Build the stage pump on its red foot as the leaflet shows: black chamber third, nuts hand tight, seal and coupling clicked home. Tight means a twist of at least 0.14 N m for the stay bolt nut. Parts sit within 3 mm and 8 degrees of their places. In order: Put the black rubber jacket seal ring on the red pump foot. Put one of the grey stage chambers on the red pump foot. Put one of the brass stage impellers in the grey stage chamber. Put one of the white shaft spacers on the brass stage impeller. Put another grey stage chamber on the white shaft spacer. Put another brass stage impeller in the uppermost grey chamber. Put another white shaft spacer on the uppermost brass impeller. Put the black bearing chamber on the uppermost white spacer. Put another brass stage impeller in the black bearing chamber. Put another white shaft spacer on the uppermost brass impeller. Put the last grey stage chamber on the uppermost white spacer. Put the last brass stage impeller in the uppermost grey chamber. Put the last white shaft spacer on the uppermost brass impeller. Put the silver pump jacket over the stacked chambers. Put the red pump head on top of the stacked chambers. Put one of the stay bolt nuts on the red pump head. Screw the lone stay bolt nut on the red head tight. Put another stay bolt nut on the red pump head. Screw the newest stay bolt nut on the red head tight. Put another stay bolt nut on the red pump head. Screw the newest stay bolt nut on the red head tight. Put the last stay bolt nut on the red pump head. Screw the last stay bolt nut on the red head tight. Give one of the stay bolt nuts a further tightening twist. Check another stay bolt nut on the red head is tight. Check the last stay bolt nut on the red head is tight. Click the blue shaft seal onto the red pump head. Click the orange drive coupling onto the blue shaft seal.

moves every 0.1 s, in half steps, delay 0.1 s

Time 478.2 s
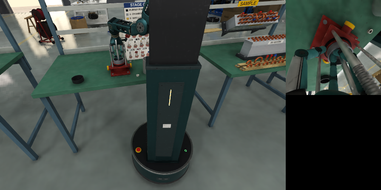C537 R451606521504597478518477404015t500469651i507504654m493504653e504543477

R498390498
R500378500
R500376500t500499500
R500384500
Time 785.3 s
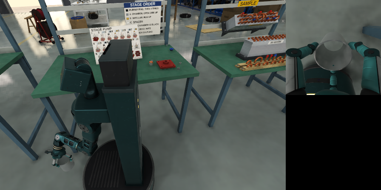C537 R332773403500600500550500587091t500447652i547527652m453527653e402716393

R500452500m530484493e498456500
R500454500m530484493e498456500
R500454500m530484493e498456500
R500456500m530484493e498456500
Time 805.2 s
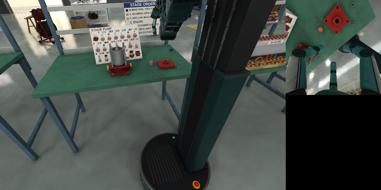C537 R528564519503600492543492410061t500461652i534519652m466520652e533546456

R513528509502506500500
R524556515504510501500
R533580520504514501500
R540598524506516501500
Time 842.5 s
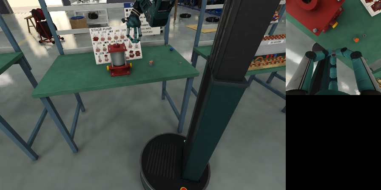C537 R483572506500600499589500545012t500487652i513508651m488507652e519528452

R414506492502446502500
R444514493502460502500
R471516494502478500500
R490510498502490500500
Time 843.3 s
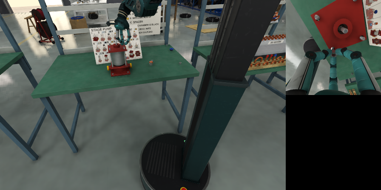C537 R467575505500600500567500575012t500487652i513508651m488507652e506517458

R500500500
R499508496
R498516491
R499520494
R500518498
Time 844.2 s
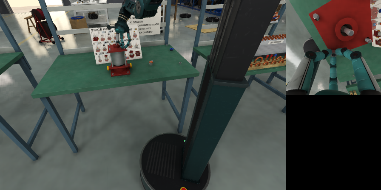C537 R466580504500600500567501574012t500487652i513508651m488507652e506517457

R500502502500546498500
R500502502501592496500
R500500502500612498500
R500502502500614498500
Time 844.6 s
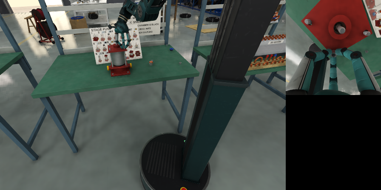C537 R466580504501600500586499550012t500487652i513507651m488507652e508523453

R500502502500616498500t500509495i489494494m513493492
R502500500500616498500
R502500500500614498500
R500500500500604498500
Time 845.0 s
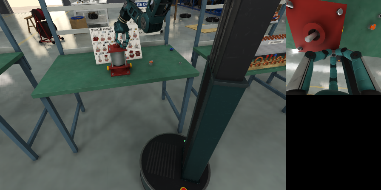C537 R466580504502600498595497469012t500486652i513507651m488507652e511533442

R500500500502566500500
R500500500502526500500
hold
hold
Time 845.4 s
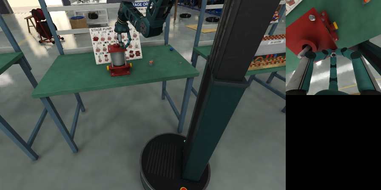C537 R466580504501600497568497427012t500486651i513507651m488507651e510536437

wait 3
R502500500
hold
hold
R502498500500498500500t500505498i494497497m507496496
R502496500500494500500t500499500i499500500m501500500
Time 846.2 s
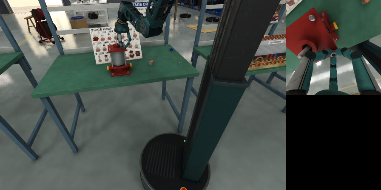C537 R466580504501600498569497427012t500486651i513507651m488507652e510536437

R502498500498492500500i501500500m499500500
R502498500500486500500t500499500i501501500m499501500
R500498498500456500500t500498499i502501499m499501499
R500500498500420498500t500498500i503501500m498501500
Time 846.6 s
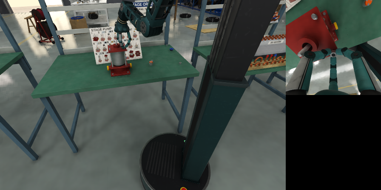C537 R466580504502600498576497435016t500484652i514508652m486508652e510535438

R500500500500398500500t500497500m497502500
R500500500500390500500
R500498502500386500500t500498499
R500498502500384500500t500498500i501501500m499501500
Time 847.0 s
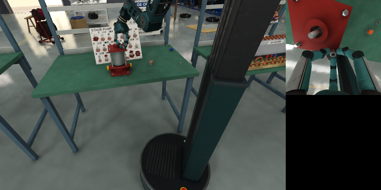C537 R467580504504600500600496503022t500481652i517510652m483510652e510531444

R500498502498386500500i502501501
R500500500498386500500m499501501
R498500500500386500500t500499501
R498498500500394500500
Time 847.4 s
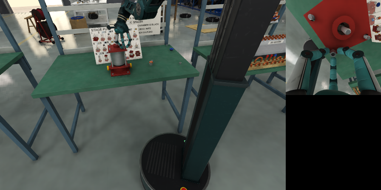C537 R467580504503600503564496576025t500479652i518510652m482511652e505519456

R498496498498432500500
R498498498498474500500
hold
hold
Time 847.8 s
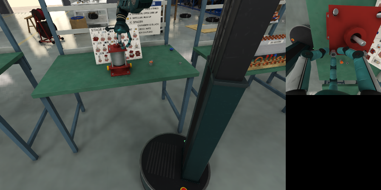C537 R466580504502600503529497596026t500478653i518511652m481511653e500509462

Ri501501500
hold
hold
R500500502
hold
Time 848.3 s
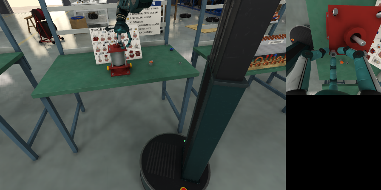C537 R466580504502600503529497596027t500478653i519511652m481511653e500508462

hold
R500500500
hold
Rt500505500i496497500m505497500
hold
Rt500505500i496497500m505497500
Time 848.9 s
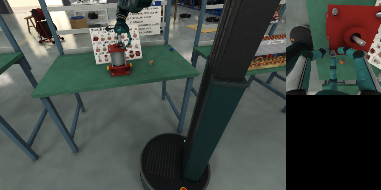C537 R466580504502600503529497596025t500479653i519511653m482510653e500508462

Rt500505500i495497500m505497500
Rt500505500m505497500
Rt500500499i495497500m501499499
Rt500504498i497498498m505497497
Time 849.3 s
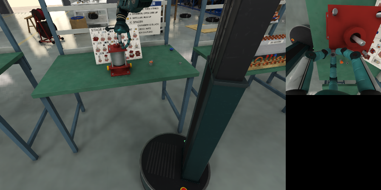C537 R466580504502600503529497596014t500484654i513508653m487508654e500508462

Rt500508496i492495495m510494494
Rt500510496i490494494m513493494
Ri491495495m512493494
hold
R500500500500502500500
R500500500500514500500
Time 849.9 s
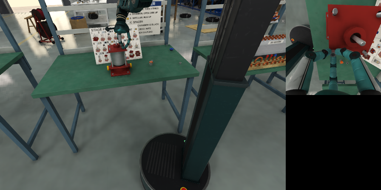C537 R466580504502600503529497596012t500485653i512507652m488507653e500508462

R500500500500534500500
R500500500502562500500
R500500502502590500500
R500500502500608502500t500510495i490494494m512492493
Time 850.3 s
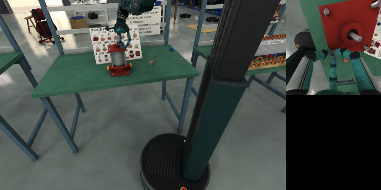C537 R466580504503600503552496586012t500485653i512507652m488507653e503514459

R500500502500614502500t500511495i489493494m513492492
R500500500500614500500t500512494i488493493m515491491
R500500500500614500500i487492492m515490491
R500500502502616500500m515490491
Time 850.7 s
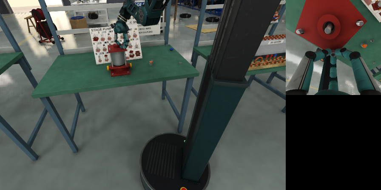C537 R466580504504600500597496522012t500485653i512507652m488507653e509527449

R500500502502614500500m515490491
R498500502502602500500m515490491
R498498502502580502500
R498498502502552500500
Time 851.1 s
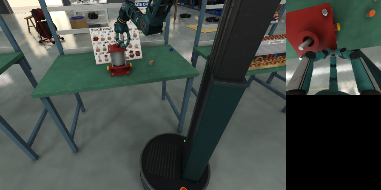C537 R467580504503600497583496445012t500485652i512507652m488507653e510534440

hold
R498498502500506500500
hold
R498498502500498500500
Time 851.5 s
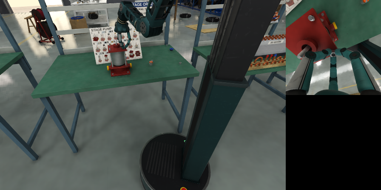C537 R466580504501600497568497427012t500486652i512507652m488507653e510535437

R500498502500496500500t500506498i493496497m508495496
R500498502500494500500t500499500i500500501m501500500
R500498502500492500500i501500500m499500500
R500500502498492500500t500499499i501501499m499501499
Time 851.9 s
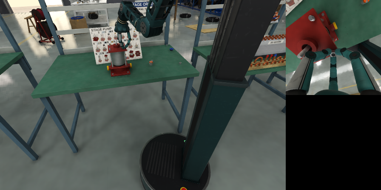C537 R467580504501600498569497428014t500485653i513507653m487508654e510535437

R500500500498472498500t500498500i501501499m499501499
R500502498498436498500t500497500i502501499m499501499
R500500498500406500500t500494500i505503500m495503499
R500500500500390500500
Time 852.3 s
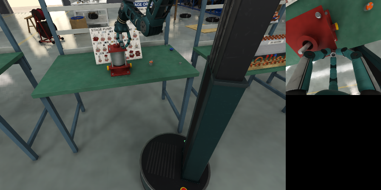C537 R466580505503600498584496446018t500483652i514508652m484509653e510534439

R500500500500386500500m497502500
R500500500498386500500
R498500500498386500500
R498500500498384500500m501500500
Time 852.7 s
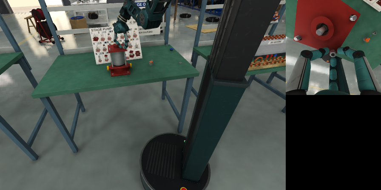C537 R467580505504600501597496523028t500478652i519511652m480511653e509527449

R498500500498384502500
R498498500500386500500
R498496498500412500500
R499498496498454500500
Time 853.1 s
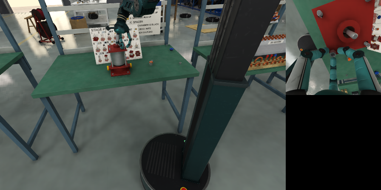C537 R466580505502600503548496588028t500478652i519511652m481511653e502513460

hold
hold
hold
Rt500505500i496498500m505497500
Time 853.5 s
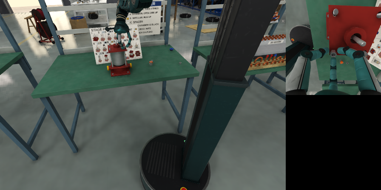C537 R466580504502600503529497596028t500478652i519511652m481511653e500508462

R500500502
Rt500505500i496498500m505497500
Rt500505500i496498500m505497500
Rt500505500i496498500m505497500
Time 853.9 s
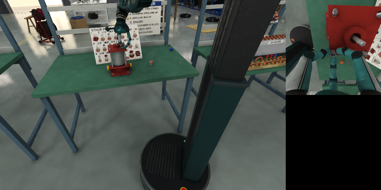C537 R466580504502600503529497596018t500483652i515509652m485508653e500508462

Rt500499500i496497500m501500499
Rt500501500i499500500m503498499
Rt500506497i495497497m508495496
Rt500510496i491495494m512493494
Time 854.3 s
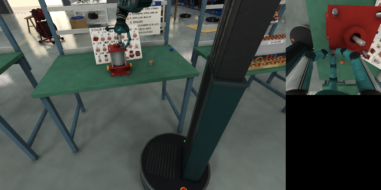C537 R466580504502600503529497596015t500484653i513507653m487508653e500508462

Ri491494495
hold
R500500500500502500500m511493494
R500500500500514500500
R500500500500534500500
R500500502502562500500
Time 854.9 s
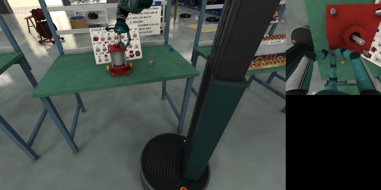C537 R466580504502600503536497593012t500485653i512507652m487507653e500509462

R500500502502590500500
R500500502500608502500
R500500502500614502500t500510495i490494494m513492492
R500500502500616500500t500511495i488493493m515491492
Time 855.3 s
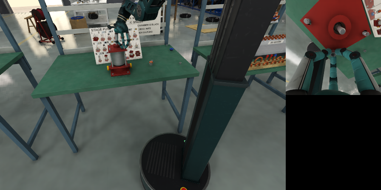C537 R466580504504600501586497551012t500485653i512507652m487507653e506521455

R500500500502614500500t500512494m515490491
R500500500502614500500m515490491
R502500500502614500500m515490491
R500500502502602502500m515490491
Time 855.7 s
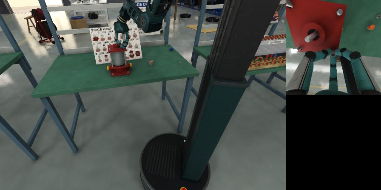C537 R466580504503600498595496470012t500485652i512507652m488507653e510532443

R500500502502580502500
R500500502500552500500
hold
hold
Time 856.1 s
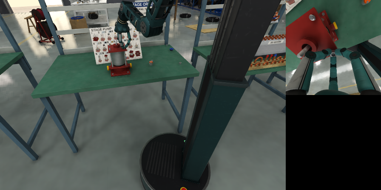C537 R467580504501600497569497427012t500486652i512507652m488507653e510535438

hold
R500498502500496500500t500506498i494496497m508495496
R500498502500494500500t500501500i499500500m501500500
R500498502500492500500t500499500i501500500m499500500
R500500500500486500500t500498499i501501499m499501499
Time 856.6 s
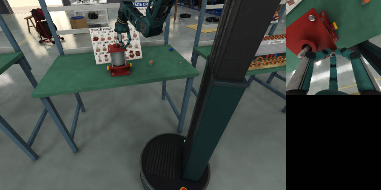C537 R466580504501600497570497428013t500485653i513507653m487508654e510535437

R500500500500454500500t500498499i502501499m499501499
R500502498498418498500t500497500i502501500m499501499
R500500500500398498500t500495500i505503500m494503499
R498500500500388500500
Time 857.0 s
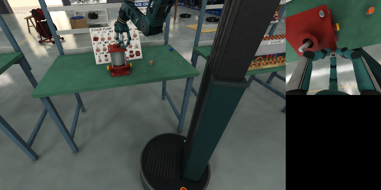C537 R467580505503600498589496454018t500483652i515508652m484509653e510534440

R500500500498386502500t500497500m497502500
R498500500498386500500
R500500500500386500500m501500500
R498498500500384500500
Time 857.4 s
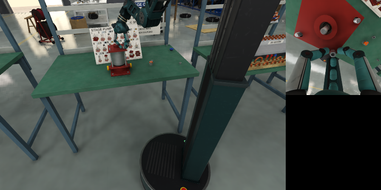C537 R467580505504600501594496534028t500478652i519511652m480512653e508526450

R498498500498386500500
R498498500498392500500
R500498498498432500500
R498498498500474500500
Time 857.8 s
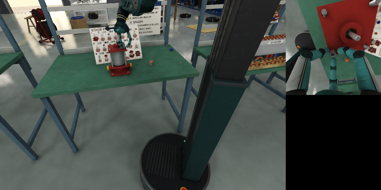C537 R466580505502600503540496592028t500478652i519511652m480511652e501511461

R500500498500496500500
hold
hold
Rt500502500i499499500m502499500
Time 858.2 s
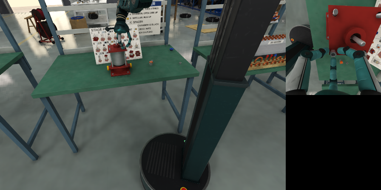C537 R466580504502600503528497596028t500478652i519511652m480511652e500508462

Rt500505500i497498500m504498500
R500502500m504498500
Rt500505500i497498500m504497500
Rt500505500i497498500m504497500
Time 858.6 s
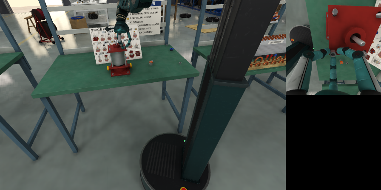C537 R466580504502600503529497596021t500482652i517510652m483510653e500508462

Rt500505500i497498500m504497500
Rt500499500i496498501m502499500
Ri496498500m500500499
Rt500503499i499499500m503498499
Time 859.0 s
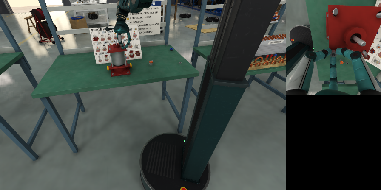C537 R466580504502600503529496596015t500485653i514508653m486508653e500508462

Rt500508497i494497496m508495496
Rt500511496i491495494m512493494
hold
Rt500509496i491495495
R500498502500502500500
R500498502500508500500
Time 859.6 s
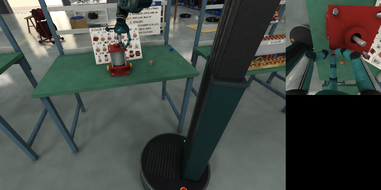C537 R466580504502600503529497596012t500486653i512507652m487507653e500508462

R500500500500524500500
R500500500500546500500
R500500502502576500500
R502500502502600500500t500509496m512494494
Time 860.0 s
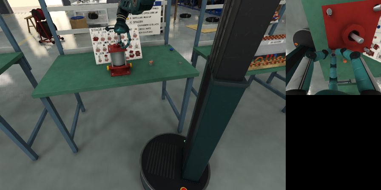C537 R466580504503600502545497589012t500486653i512507652m487507653e502512460

R502500502500612502500t500510495i490495494m513494493
R502500502500614502500t500511495i489494494m514493493
R502500502500616500500t500512494i488493493m516492491
R502500500502616500500i488494493m516492491
